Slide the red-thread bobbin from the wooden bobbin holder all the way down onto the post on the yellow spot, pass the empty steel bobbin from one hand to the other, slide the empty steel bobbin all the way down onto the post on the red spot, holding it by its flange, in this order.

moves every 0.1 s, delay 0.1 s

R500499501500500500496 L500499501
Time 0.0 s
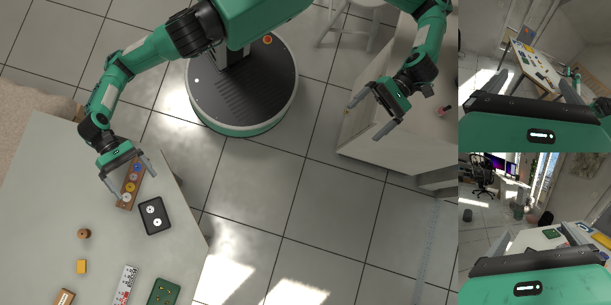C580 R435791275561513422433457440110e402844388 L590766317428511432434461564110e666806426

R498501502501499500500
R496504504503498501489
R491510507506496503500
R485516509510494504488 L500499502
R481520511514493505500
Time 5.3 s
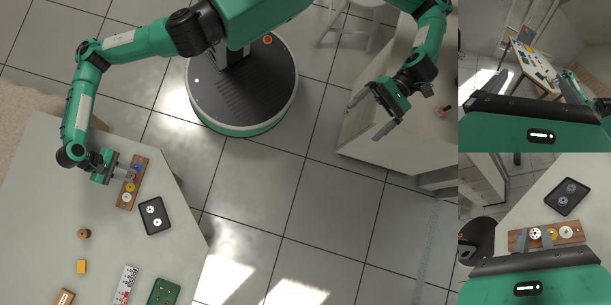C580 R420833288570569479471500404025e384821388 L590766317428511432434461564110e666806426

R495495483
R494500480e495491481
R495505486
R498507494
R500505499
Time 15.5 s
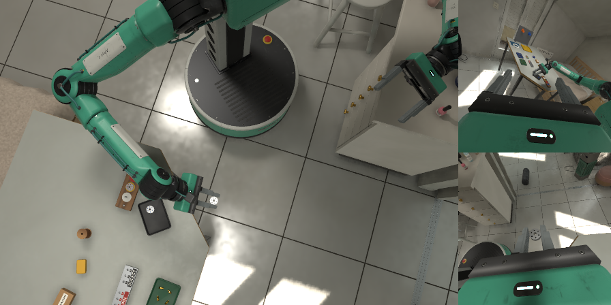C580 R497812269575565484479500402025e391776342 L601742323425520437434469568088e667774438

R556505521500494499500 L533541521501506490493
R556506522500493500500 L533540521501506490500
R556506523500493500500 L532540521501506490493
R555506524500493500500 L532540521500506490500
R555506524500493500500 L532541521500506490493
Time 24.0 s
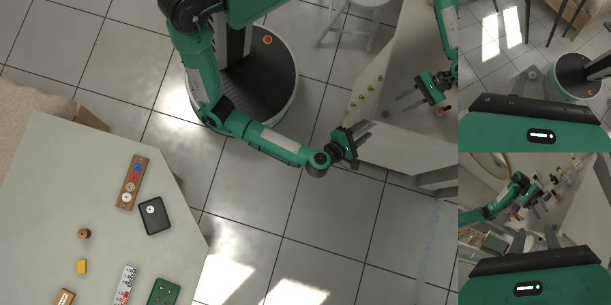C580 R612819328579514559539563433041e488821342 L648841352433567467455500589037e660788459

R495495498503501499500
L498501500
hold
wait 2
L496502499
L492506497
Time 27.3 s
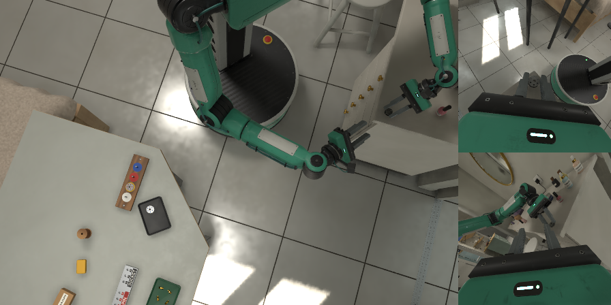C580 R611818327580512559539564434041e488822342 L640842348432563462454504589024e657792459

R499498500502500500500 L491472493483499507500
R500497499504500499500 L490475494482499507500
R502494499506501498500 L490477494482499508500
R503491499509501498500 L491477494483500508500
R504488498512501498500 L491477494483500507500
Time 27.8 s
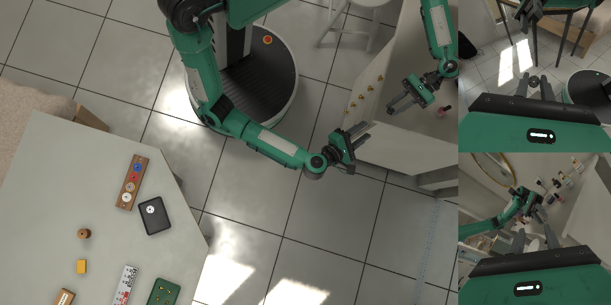C580 R612816327581507559540568438041e489822343 L636829344427541446452525584024e653797464

R504487496514502497500 L491477495483499507500
R505486496515502497500 L491477495482499507500
R505486497516502496500 L491477495482499507500
R505486497516502497500 L491477495483499507500
R505487497515502497500 L492477496483499507500
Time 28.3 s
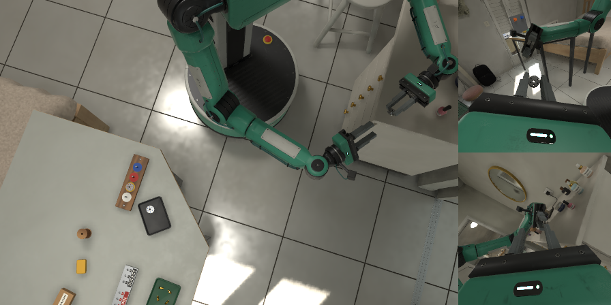C580 R615810325582490557541579454041e493823347 L632819342424516437447542574024e647803465

R505486496515502497500 L492476497483500507500
R505486496515502497500 L492477496483500507500
R505486496515502497500 L492477496483499508500
R505486496515502496500 L492477497482499508500
R505487497516502496500 L492476497482499507500
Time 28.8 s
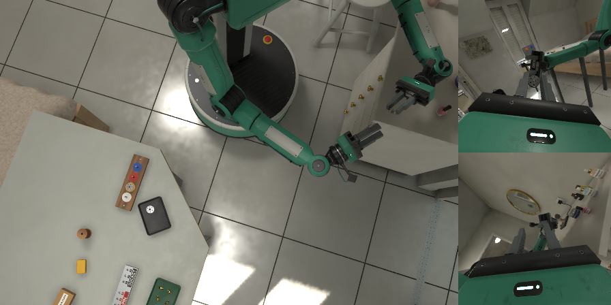C580 R618804323583472548544587476041e498824352 L629807339425487436441555558024e637812461

R506487499515502497500 L492477497483499507500
R507487504513502498500 L492479498485499506500
R507488509511502498500 L493482499486500505500
R505491511507501498500 L495486499489500504500
R503494510 L496490499493500503500
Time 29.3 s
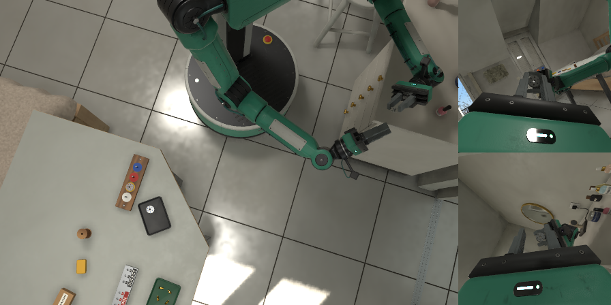C580 R622797324583456536548588498041e503825362 L625796338429459444433563539024e626821453

R501498505
hold
hold
hold
R501497506500501500500
R503496510
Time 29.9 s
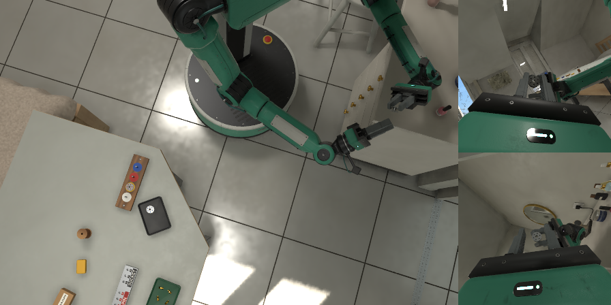C580 R623796326582455535548588498041e504825363 L625794337429455445432563536024e625821452

R505496514e498501502
R505496515500501500500e494501497
R504497514e495501499
R502497511
hold
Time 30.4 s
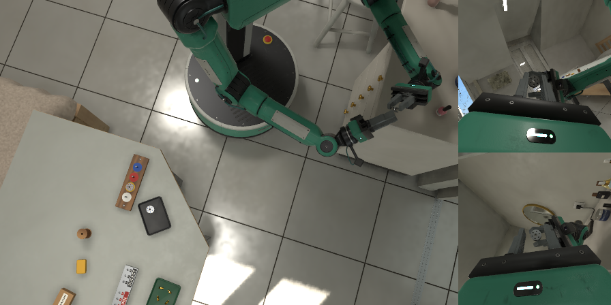C580 R626795332583456534548588498041e502826364 L625794337429455445432563536024e625821452

hold
hold
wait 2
R500499502
R500499503500500500480
R500499503
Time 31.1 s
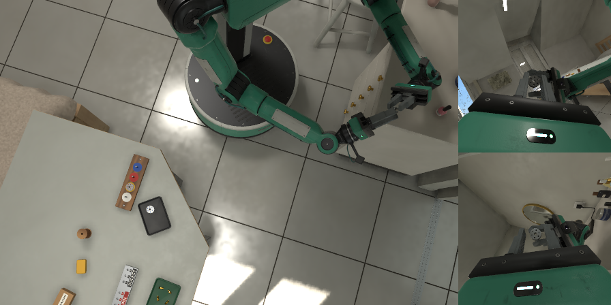C580 R627795334583456534548588498041e502826365 L625794337429455445432563536024e625821452

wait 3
R499499501500500500495
hold
hold
L498498500499500500516
hold
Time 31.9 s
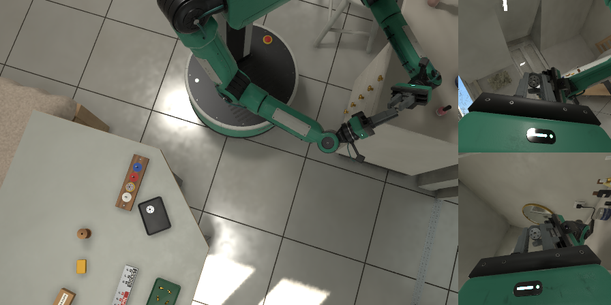C580 R627795335583456534548588498025e502826365 L625794337429455445432563536024e625821452

L498499500500500500500
R498498500
R497499497 L500498504
R495500491 L502497510
R486501484499501500500 L503491513503500499500
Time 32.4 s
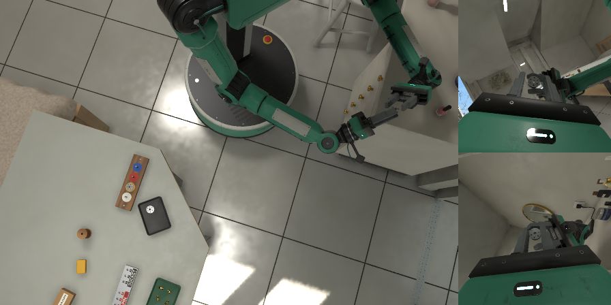C580 R626795334583456534548588498025e502826365 L625794338429455445432563536040e625821452

R473501478497502500500 L503480513507499499500
R459500478494504500500 L500470505512498498500
R449497481491506500500 L495465494516498498500e531479515
R444495485489508501500 L492467486519498497500
R442495486489508501500 L492476485520498497500
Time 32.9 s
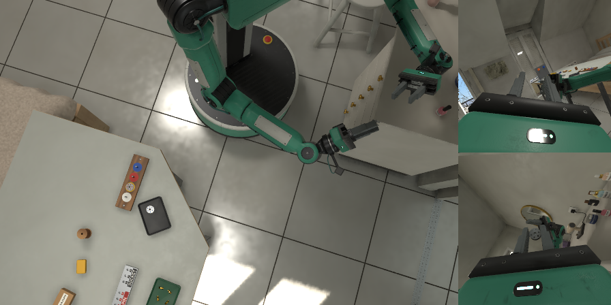C580 R609795323586460532546587485025e490828361 L625782340430468436432557546040e633815461

R442495486489507500500 L492483487519498498500
R443496486490507500500 L493488488519498498500
R443496486490507501500 L493492489520498497500
R442497486489508502500 L493494490520498497500
R442499485489508504500 L493496492519498497500
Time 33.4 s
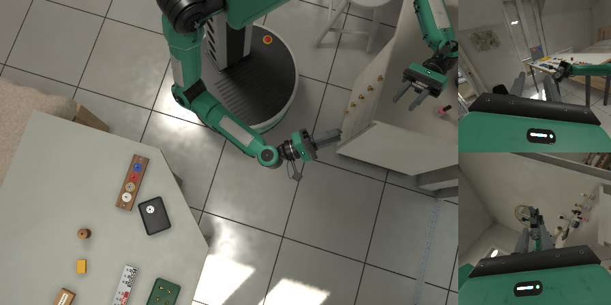C580 R579793315591468526540584463025e465831362 L622775333432496427432540561040e651799463

R442501485490507505500e454493505 L494498492519498497500
R443502486490507506500e454490506 L494499493520498497500
R443503486490507508500e453487506 L495499493520498497500
R443505485491508510500 L494499494519497497500
R442507485491508511500 L494499494519497497500
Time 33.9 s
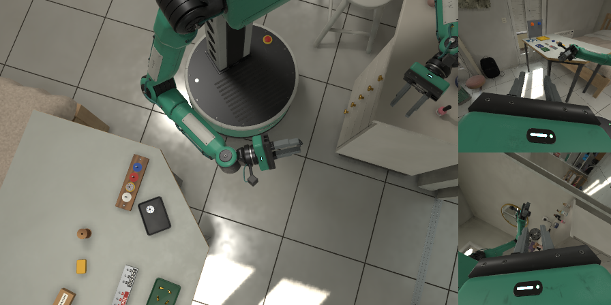C580 R550794307597484518524578443025e439826364 L620775329435524428431520569040e665780460

R442508485491508512500 L494499495519498497500
R443509485492508513500 L495499495518499497500
R444511486492508514500e458476511 L496499496515499497500
R445512486492508515500e461475513 L498499497510499498500
R446512486493509516500e464474513 L498499500506499499500
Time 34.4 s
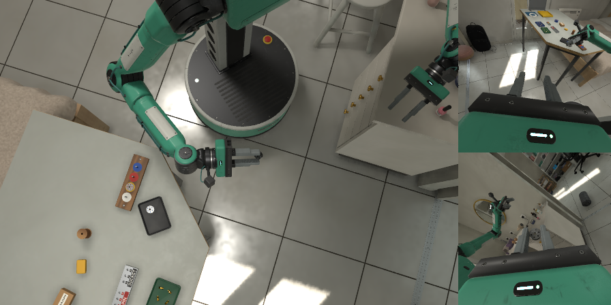C580 R520800299600508504497571429025e413814369 L618775326439548436429502570040e670768450

R446513486493509516500
R445513486493509516500
R445513487493509516500
R444513488493509516500
R444514489494510516500
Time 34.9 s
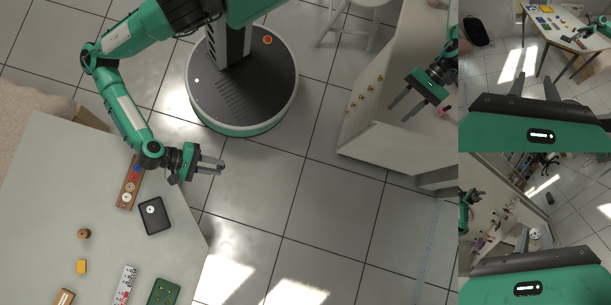C580 R489807291591538484464554424025e394798380 L617775326440550438428500570040e671766448

R444514491494511516500
R443514493494512515500 L500499501
R443513495494513514500
R443513497494513514500
R443514498495514514500
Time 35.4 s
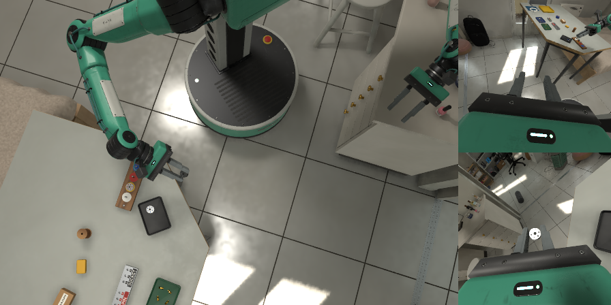C580 R460814286573557462438532429025e388790394 L617775326440550438428500570040e671766448

R443514500495514513500
R443514501495515513500e511506532
R443513502495515513500e518515531
R445514503495514512500e525522527
R449518503495513511500e527523523
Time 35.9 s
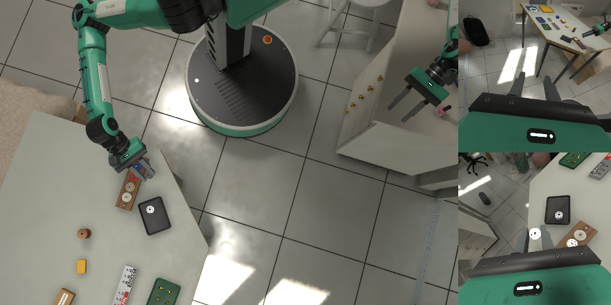C580 R434820286549565443419512443025e391792407 L617775326440550438428500570040e671767448

R460522502496511509500e522518517
R474525502498508506500
R487524502499504503500
R496520501
R499513501
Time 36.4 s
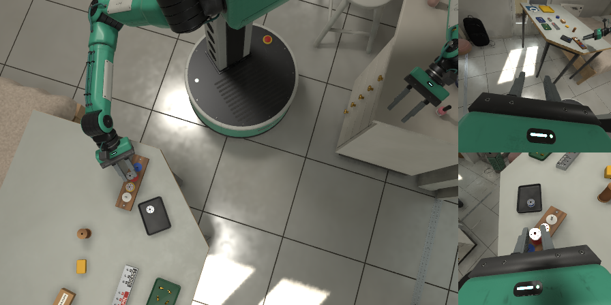C580 R419832286533567433411499454025e401800415 L617775325440550438428500570040e671766448

R500505501
hold
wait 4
R500500501
hold
hold
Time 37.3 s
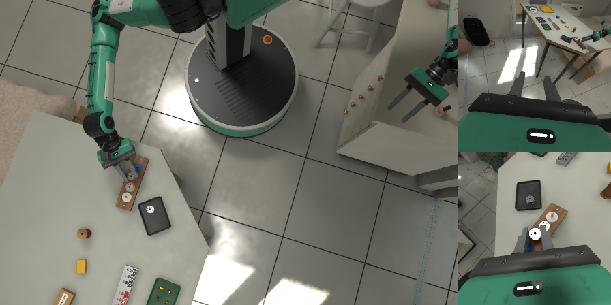C580 R420833286533567434411499454025e402800416 L617775325440550438428500570040e671766448

R500499501
hold
R500500502
R500502502500500501500
R500504502
R500504501
R500505501 L500500501
R500505501
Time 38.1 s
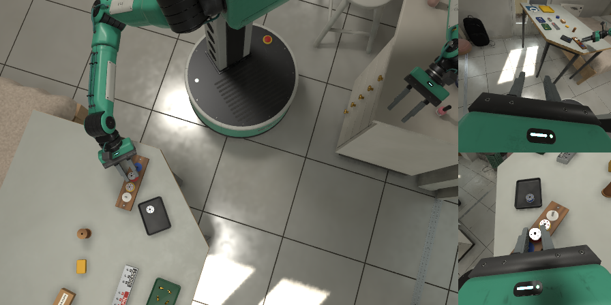C580 R420835287533567434411499454025e403801416 L617775326440550438428500570040e671766448

R500506501
R500505501
R500506501500500500500
R500506501
R500505501
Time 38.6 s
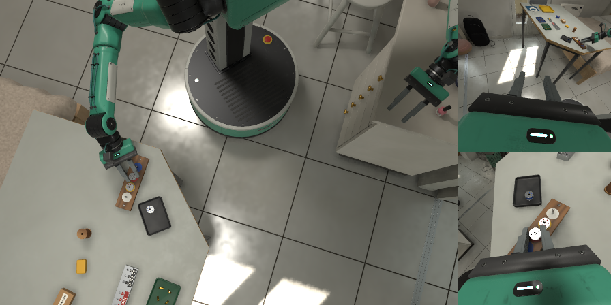C580 R420838286533567433411498455025e404802416 L617775325440550438428500570040e671767448

R500505501
R500505501
hold
L500499501
L500499501
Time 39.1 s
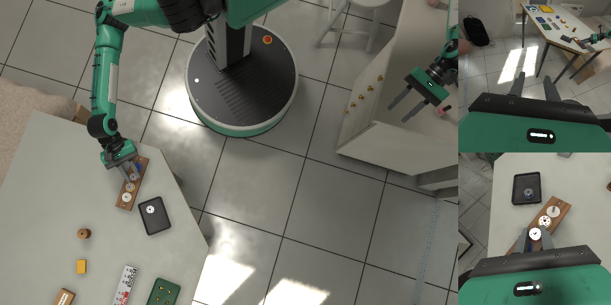C580 R420840286533567433411498455025e405803416 L618775326440550438428500570040e671766448

hold
R500500501500500500500
hold
hold
hold
R500499501
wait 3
R500499501500500500510
R500499501500500500507
hold
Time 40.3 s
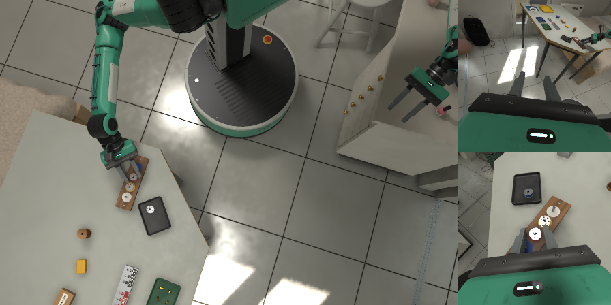C580 R420840286532567433411498455031e405803416 L618775326440550438428500570040e671766448

R499496501
R500491501
R499480502
R498468504
R496458508
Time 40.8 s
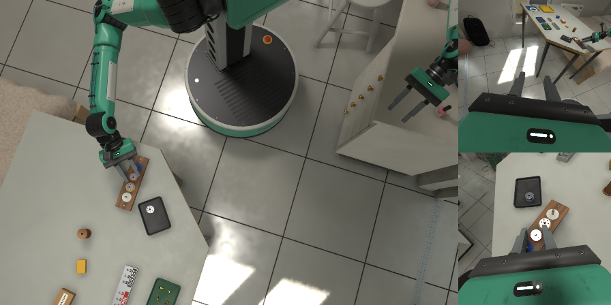C580 R419832287532567433411498455032e403801417 L618775326440550438428500570040e671766448

R494454513
R493454516e500496508
R492457517e503499507
R493467514e505503504
R495478510e508508500
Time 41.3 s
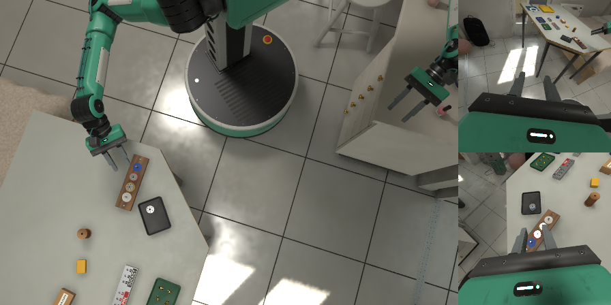C580 R416811294532567433411498455032e402797421 L618775326440550438428500570040e671766448

R498489505e509511497
R499496502e504506497
R499499501
hold
hold
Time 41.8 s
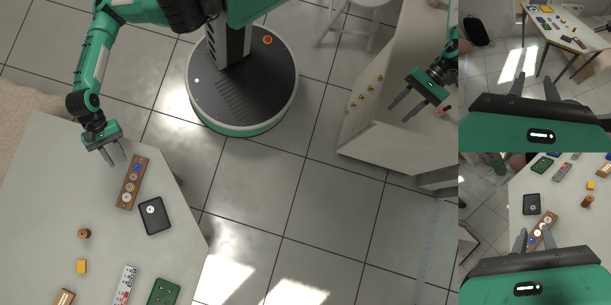C580 R415808295532567433411498455032e404800420 L618775326440550438428500570040e671767448

hold
hold
hold
hold
hold
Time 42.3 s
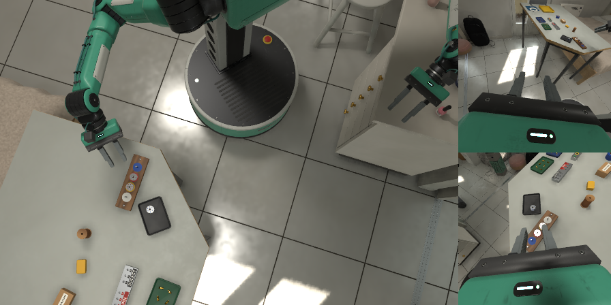C580 R415808295532567433411498455032e404800420 L618775326440550438428500570040e671767448

hold
hold
hold
hold
hold
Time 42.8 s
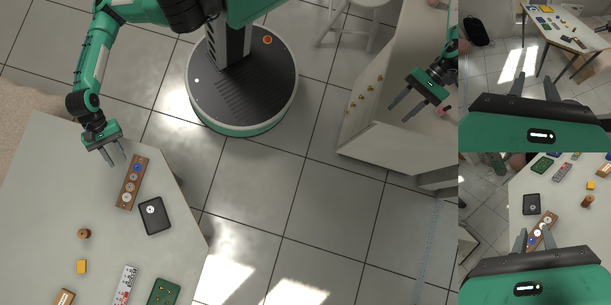C580 R415808295532567433411498455032e404800420 L618775326440550438428500570040e671767448

done
